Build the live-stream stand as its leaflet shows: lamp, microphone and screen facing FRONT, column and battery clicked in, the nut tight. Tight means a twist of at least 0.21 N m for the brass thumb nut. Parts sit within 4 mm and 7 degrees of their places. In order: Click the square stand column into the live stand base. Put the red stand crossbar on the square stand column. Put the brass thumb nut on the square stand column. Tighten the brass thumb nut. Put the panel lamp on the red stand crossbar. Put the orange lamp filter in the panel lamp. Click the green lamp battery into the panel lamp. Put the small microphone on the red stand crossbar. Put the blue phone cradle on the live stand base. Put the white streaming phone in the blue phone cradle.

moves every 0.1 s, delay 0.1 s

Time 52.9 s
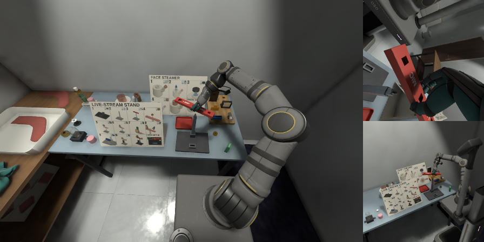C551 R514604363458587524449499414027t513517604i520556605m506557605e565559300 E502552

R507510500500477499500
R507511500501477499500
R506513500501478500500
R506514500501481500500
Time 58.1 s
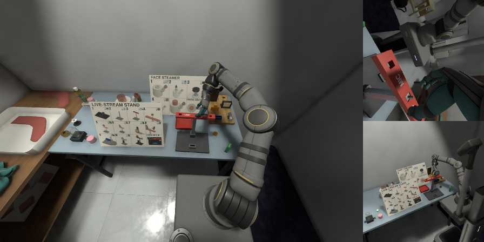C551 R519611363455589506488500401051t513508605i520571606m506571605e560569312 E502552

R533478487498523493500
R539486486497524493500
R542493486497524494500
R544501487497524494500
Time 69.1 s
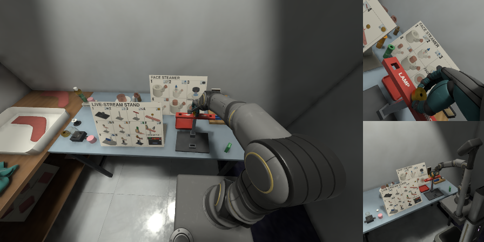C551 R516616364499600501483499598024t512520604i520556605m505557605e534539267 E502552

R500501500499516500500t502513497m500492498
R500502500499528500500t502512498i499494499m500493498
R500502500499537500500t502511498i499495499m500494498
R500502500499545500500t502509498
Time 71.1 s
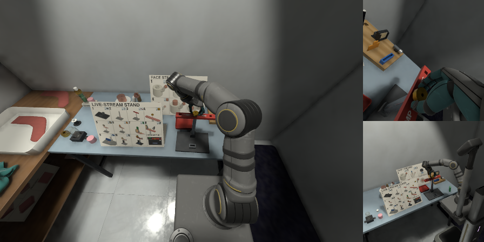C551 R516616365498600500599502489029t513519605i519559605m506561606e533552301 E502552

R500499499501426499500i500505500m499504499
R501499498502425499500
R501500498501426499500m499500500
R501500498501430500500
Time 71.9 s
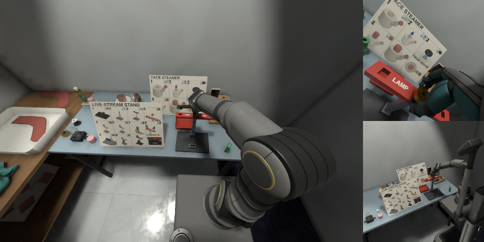C551 R515617364499600498525502597038t513514605i519564605m505565606e534539269 E502552

R503498502502456500500
R502498502502456500500
R501498502502453501500
R500499502502445501500
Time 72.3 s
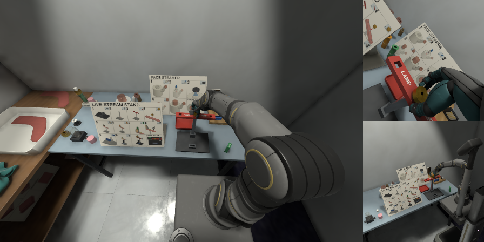C551 R516617364499600499471501596038t513514605i519564605m505565606e535539269 E502552

R500499502502435501500
R501499502502428501500
R502499501502424501500
R502499501502423501500e528527559
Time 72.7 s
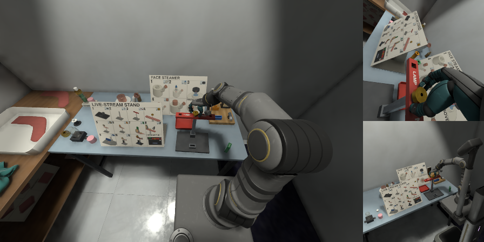C551 R516616364499600499426500567038t513514605i519564605m505565606e540541279 E502552

R502500501501424501500
R503500501501428501500
R503501501500435500500t500504500i501497500m500496500
R502501500500448500500t500506500i501495500m500494500
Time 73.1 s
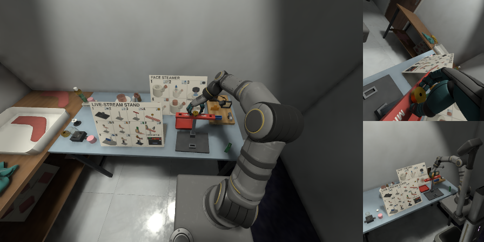C551 R516616364498600501402499480038t513514605i519564605m505565606e548550297 E502552

R502500500500462499500m500494499
R501500500500477500500t500505499i500495500m500495499
Rt500505499i499498500
Rt501518495i499492498m500491497
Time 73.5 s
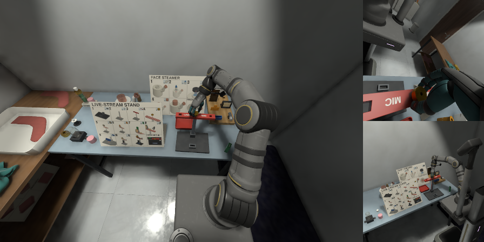C551 R516616364498600500421499438028t513519605i520560605m505559605e548558307 E502552

Rt503529489i498486496m500486494
Rt503530487i498485495m500485493
Rt503528489m500485494
R501499500500505500500
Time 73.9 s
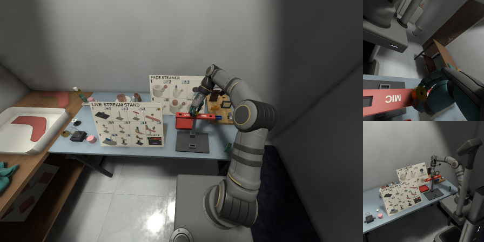C551 R516616364498600500425498433023t512523604i520558605m505558605e548559308 E502552

R501499500500513500500t503525491i498486496m499486495
R501499500500527500500t503521493i499489497m499489496
R501499500499542500500t503517495i499491498m499491497
R501499500499556500500t502514496i499493499m500492498
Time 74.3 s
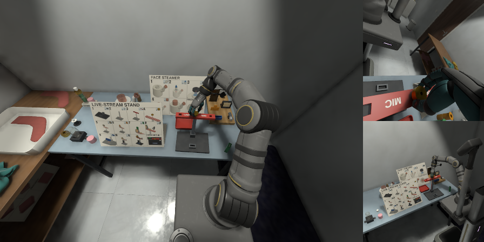C551 R516616364498600500415499447023t512522604i520558605m505557605e548557306 E502552

R501499500499566500500t502511497i499494499m500493498
R501499500499573500500t501510498i499495499m500494499
R501499500499575500500t501508498i499496499m500495498
R501500500499576501500m500496499
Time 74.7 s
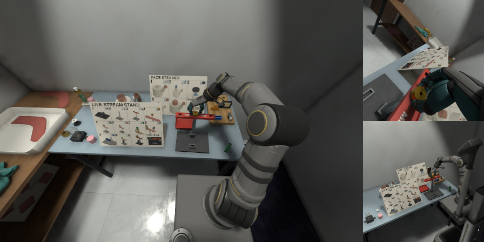C551 R516616365499600500400499504024t513521604i521558605m505557605e547547292 E502552

R502500500499576501500
R502500500499571501500t501511497i499496499m500496498
R502499501499561500500t501516496i499493499m500493498
R501499501500552500500t501517495i499492498m500492497
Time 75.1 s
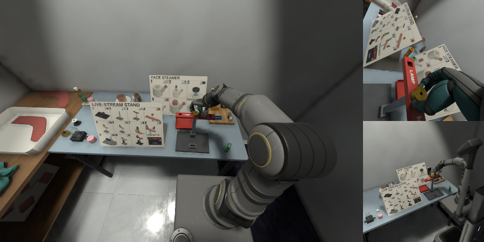C551 R517617364499600499443500582024t513521604i520558605m505557605e539540275 E502552

R501499501500547500500t502520494i499489497m500490496
R500499501500545500500t501518494i498490497
R500499502500544501500t501518495i498491498m500491497
R500499502500544500500t501517495m500492498
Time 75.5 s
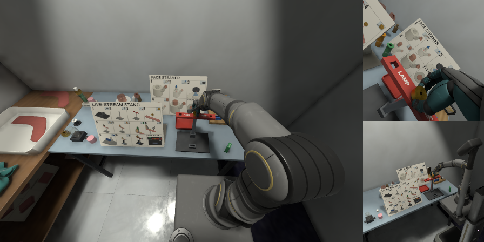C551 R517617364499600499491501600023t513522604i520558605m505557605e535539268 E502552

R501499502500550500500t502517495i499492498
R501499502500558499500t502515496i499493498m500493498
R502499502501566499500t502513497
R502499503501572499500t502512497i499494499m500494498e510515558
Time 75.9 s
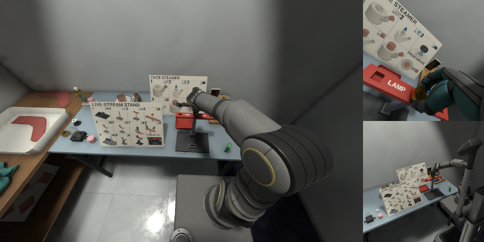C551 R516617364498600498536503593024t512522604i520558605m505557605e534539271 E502552

R502499502501573499500t502512497i499495499
R502499502500571499500i499496499m499495498
R502499501499562499500t503512497i499497499m499496499
R502499501498549499500
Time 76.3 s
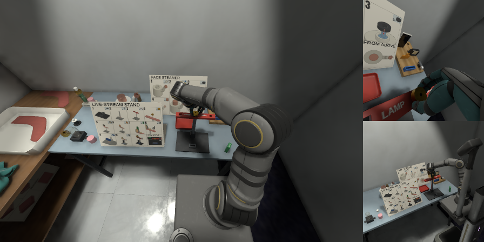C551 R516616364497600501594502534024t511520604i520557605m505556605e537544289 E502552

Rt502506499i500499500m500498500
R501499500499507500500t501500500i501500500m501500500
R501499500500483500500t500499500i500501500m501501500
R501499500500462500500t501499500i500502500m501502500
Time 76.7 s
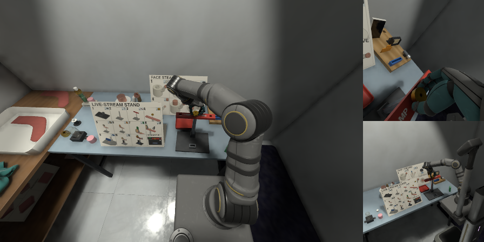C551 R516616364498600501600502505027t511518605i520557605m505557605e535549298 E502552

R501499500501446500500t501498500i500503500m500502500
R500499500501435500500t500498500i500503500m500503499
R501500499501429500500t500496500i500505500m500506499
R500500499501428500500t501497500m500505500
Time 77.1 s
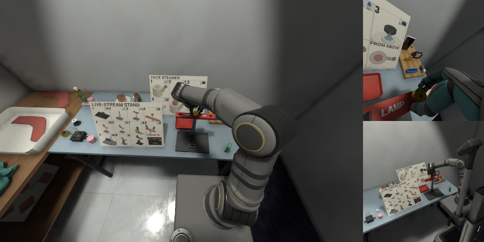C551 R516616365498600500581502558032t511516605i520560605m505560605e536543286 E502552

R501500499501432500500
R501499500502440500500
R502498501503448500500i500501500
R502498502503454500500
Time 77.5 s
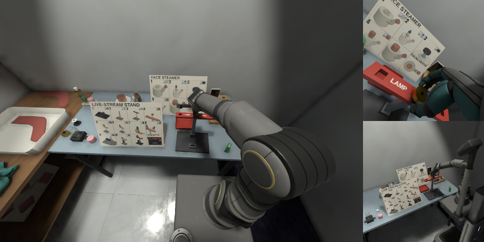C551 R516617364498600498529502596038t512514605i520564605m505564605e534539270 E502552

R502498503502456500500
R502498503502456500500
R502499503502455501500
R501499502502451501500
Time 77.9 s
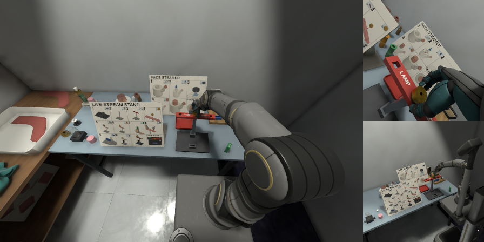C551 R516616364499600499474501597038t512514605i520565605m505564605e535539268 E502552

R500499502502442501500
R499498502502432501500
R499498502502426501500e530516552
R500499501502423501500
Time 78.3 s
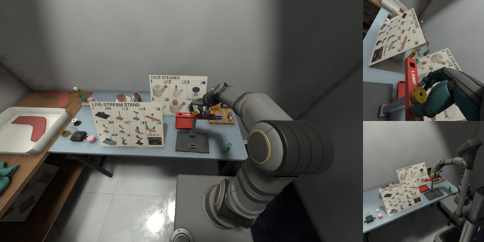C551 R516616364499600499429500570039t512514605i520565605m505564605e539540276 E502552

R502500500502423501500
R502500500501425501500
R502500500501429500500
R502501500500438500500t500506500i500496500m500495500
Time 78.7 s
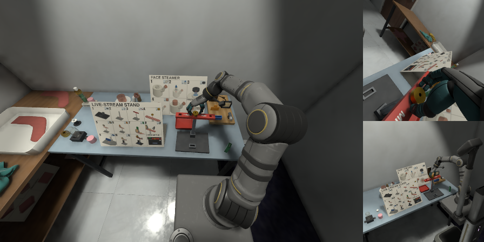C551 R516616364498600501401498484039t512514605i520565605m505564605e548548294 E502552

R502501500500451500500
R502501500500467500500i500496500m500495500
R501500500500481499500t500505500i500496500m500496500
Rt500501500i500498500m500499500
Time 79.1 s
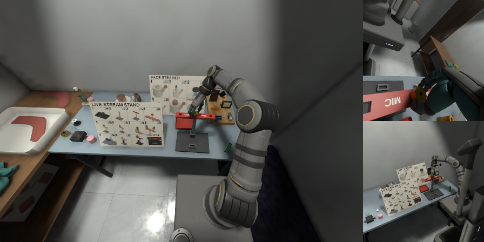C551 R516616364498600500421498439029t512519605i520561605m505560605e549557306 E502552

Rt501513497i499495499m500494498
Rt503526490i498488497m500488495
Rt504534485i498484495m499484493
Rt503530488i498486496m499485494
Rt501524491i499487497m500486495
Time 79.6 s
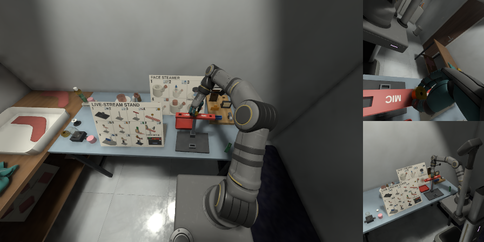C551 R516616364499600500425499433023t514523604i520558605m505558605e548559308 E502552

R500499500500504501500t500517495i499491498m500490497
R500499500500511501500t500514496i499493499m500492498
R500500500500524500500t499511497i499495499m500494498
R500500500499539500500t499509498i499496499m500495498
R500500500499553500500t500507498i499497499
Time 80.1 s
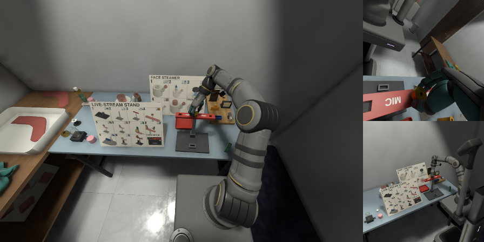C551 R516616364498600500419499441024t513522604i520558605m505558605e549557306 E502552

R500499500499565500500m500496499
R500499501499572500500t501510498m500495499
R501499501499575501500t501514497i499495499m500494498
R501500501499576501500t502521494i499492498m500491497
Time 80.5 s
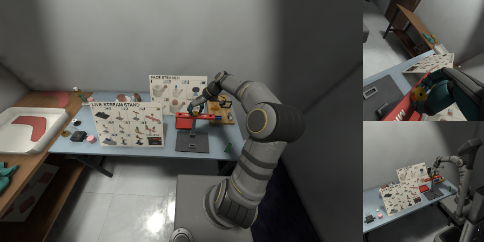C551 R516616364499600500400499500025t512520604i520558605m505558605e548547293 E502552

R502500501499576501500t502524492i499491498m499490496
R502500501499572500500
R502500501500563500500t502521493i499492498
R501499501500554500500t502519494i499493498m500491497
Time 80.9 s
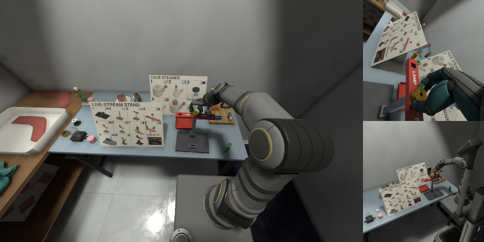C551 R516616364499600499433500574024t512521604i520557605m505557605e539540275 E502552

R501499501500548501500t502517495
R501499501500545501500t501513497i499495499m500493498
R500500501500544501500t501510498i499496500m500495499
R501500502500544500500t501509498
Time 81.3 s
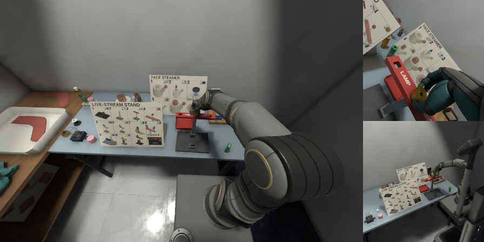C551 R516616364498600499483501598024t512521604i520558605m505558605e534539268 E502552

R501500501499548500500t501511497i499496499m500494498
R502500502500556500500
R502499502500565499500
R502499502500571499500t502513497i499494499m499492498
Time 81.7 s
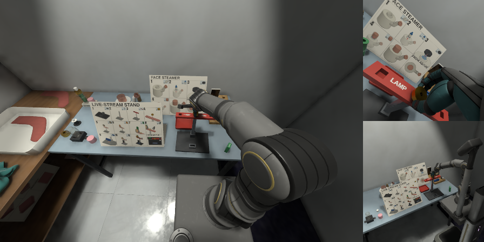C551 R516616364497600498532502595025t512521604i520558605m506558605e534539270 E502552

R502499502500574499500t502520494i499491498m499490497
R502499501500572499500t503521493m499489496
R502499500499564499500t503520494m500491497
R502499500498551499500t503518495i499494498m500492497
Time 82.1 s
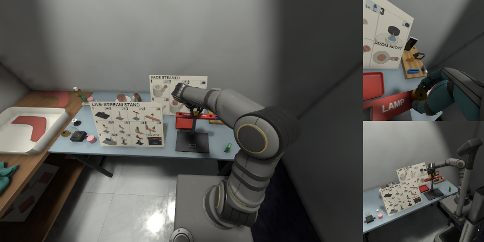C551 R516616364497600501589503545024t511521604i520557605m505557605e537544288 E502552

R502499500498533499500t502511498i499497499m500495499
R501499500499511499500t500502500i500499500m500499500
R501498499499489500500t500499500i500501500m500501500e504496494
R501498499500467500500t500499500i500502500m500501500
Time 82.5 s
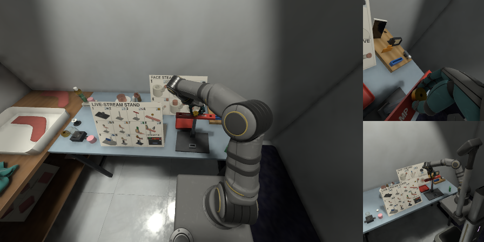C551 R516616364498600501600502503025t511520605i520557605m505558605e535549298 E502552

R501499500500449500500t500499500i500502500m500502500
R501499499501436500500t500498499i500503500m500503499
R501500499501430500500t500496499i500505500m500505499
R501500498501428500500t501496500i500505500m500505500
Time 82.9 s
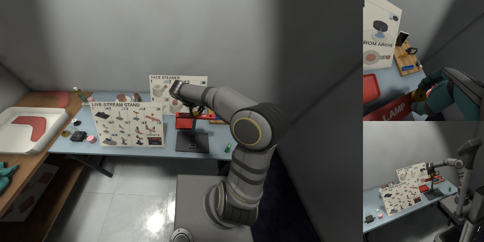C551 R516616365498600500589502546030t511517605i520559605m505560605e537544288 E502552

R500501499501430500500t501497500
R501500500502438500500
R502498501503446500500
R502497502503452500500
